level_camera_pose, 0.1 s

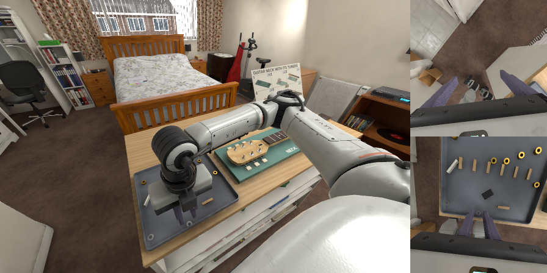R -51 422 176, 0 100 0, 88 0 47, 26. L -470 264 51, 0 100 0, 17 0 99, 128. Base. Camera 466, 0 62 78, 100 0 0
R487606294500600500588500547026 L382566263500600500517500599128 B500500500

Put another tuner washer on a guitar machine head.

hold
